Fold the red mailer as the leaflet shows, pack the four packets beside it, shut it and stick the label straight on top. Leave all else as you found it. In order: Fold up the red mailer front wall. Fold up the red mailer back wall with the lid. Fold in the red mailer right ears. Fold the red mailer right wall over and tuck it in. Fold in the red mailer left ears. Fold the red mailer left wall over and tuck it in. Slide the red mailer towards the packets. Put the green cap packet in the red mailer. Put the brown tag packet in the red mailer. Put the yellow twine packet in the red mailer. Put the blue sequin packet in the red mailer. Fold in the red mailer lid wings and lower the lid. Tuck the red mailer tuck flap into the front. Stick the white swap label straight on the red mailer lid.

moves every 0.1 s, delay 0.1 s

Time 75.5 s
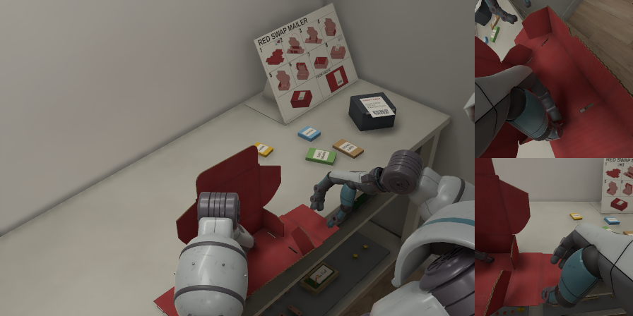C537 R554770548455588486461495592051t522522653i529594654m506594654e686773496 L486780509459591498435469431065t518466655i529449645m506314630e484741386

R524512494523522496500
R520515503523522495500
R516517509523522495500e490506443
R509513508517516496500e493503468
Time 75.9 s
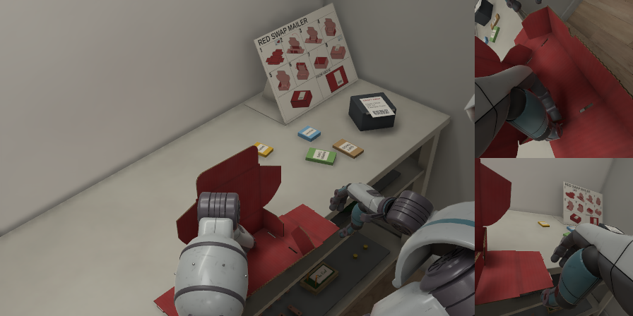C537 R564775549462589527489467594059t522518653i529598654m506598654e688777468 L486780509459591498435469431065t518466655i529449645m506314630e484741386

hold
hold
hold
R500502501
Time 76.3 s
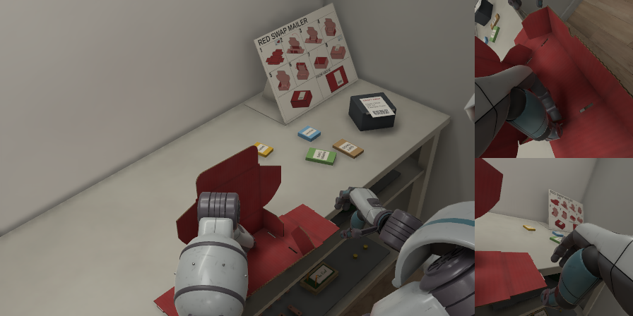C537 R566777551468586540497457590059t522518653i529598654m506598654e686778461 L486780509459591498435469431065t518466655i529449645m506314630e484741386

hold
hold
hold
R499502501
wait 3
R497513505
R493523509
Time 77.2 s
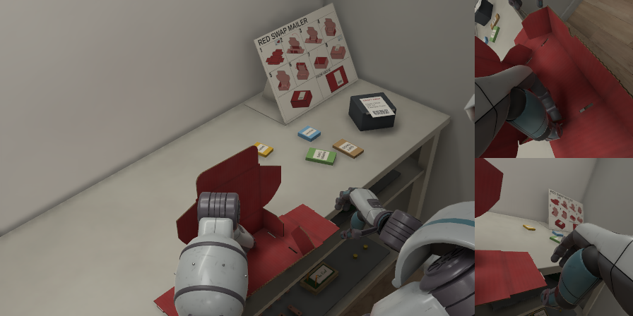C537 R566777551468586540497457590059t522518653i529598654m506598654e686778460 L486780509459591498435469431065t518466655i529449645m506314630e484741386

R488522514
R485510517e487504513
R487494514e487504516
R491482509499499501500e489503515
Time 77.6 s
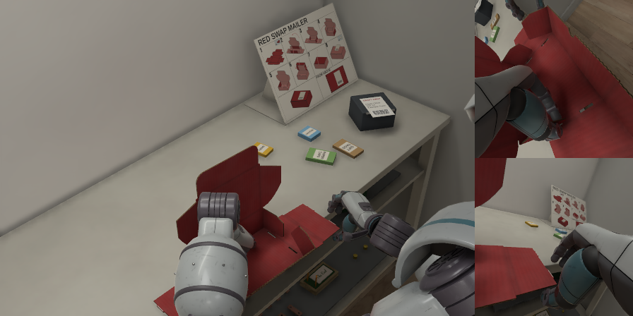C537 R562784556468586540497457590059t522518653i529598654m506598654e683779462 L486780509459591498435469431065t518466655i529449645m506314630e484741386

R492474504497498503500e492502515
R492473502494496505500t500501500
R489474500491494506500
R485477497490494507500
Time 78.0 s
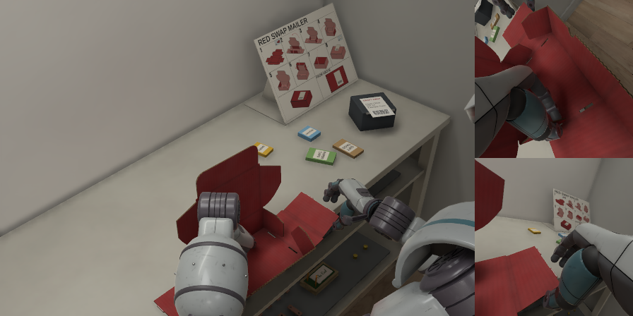C537 R558773556461586532494463593062t520515653i529598654m506598654e679779471 L486780509459591498435469431065t518466655i529449645m506314630e484741386

R480482494491493506500t502504500
R476488490492490505500t503504500
R472496488493486502500t505504500e497497527
R468502485495481500500t506504501e502494536
